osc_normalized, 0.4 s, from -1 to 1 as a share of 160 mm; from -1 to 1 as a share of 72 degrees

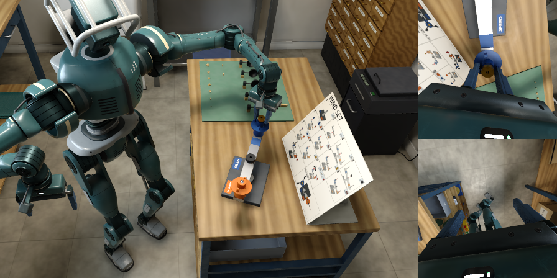R 258 -386 265, 0 -1 -100, -62 -78 1, 110. L 458 366 213, 2 0 -100, -100 -9 -2, 35. Base. Camera 931 -548 1182, -42 53 -74, 76 65 4

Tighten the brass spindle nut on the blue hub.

[0.000, 0.000, 0.000, 0.000, 0.000, 0.000, -1.00, 0.000, 0.000, 0.000, -0.012, 0.002, 0.613, 0.36, 0.000, 0.000, 0.000]
